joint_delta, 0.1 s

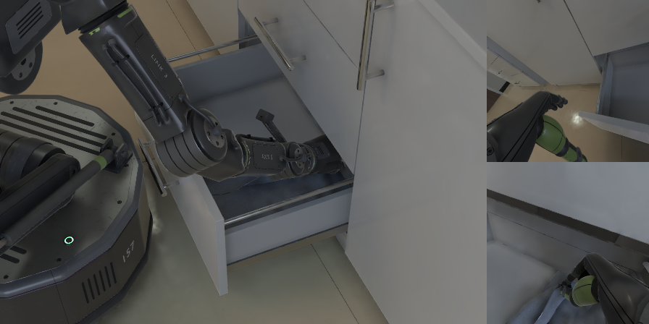R joints -14 39 -8 59 12 4 66, 356 -504 168, 37 22 -90, 77 -62 16, 0, tips 15 38 125, 17 52 126, 6 45 62, -10 43 56, -22 42 51. L joints 15 3 -57 114 -17 -98 53, 358 -34 394, 0 0 -100, -100 0 0, 96, tips 15 12 123, 21 -106 124, 4 -106 125, -13 -107 122, -28 -104 102. Torso joints 14. Camera -762 -859 1420, 62 29 -73, 41 -91 -2

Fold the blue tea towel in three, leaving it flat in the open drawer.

R503497503496497492496500t502521492i503479491m500499501r500500500l500500500
